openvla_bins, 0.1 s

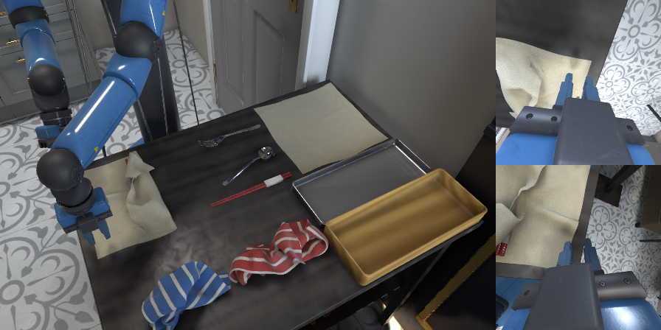R -432 18 938, 14 96 26, -59 29 -75, 22. L -333 155 850, 0 65 76, -89 35 -30, 22. Base. Camera 790, -1 -65 -76

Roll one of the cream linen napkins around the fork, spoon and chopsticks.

129 126 130 143 136 135 61 128 128 128 128 128 128 61 128 128 128
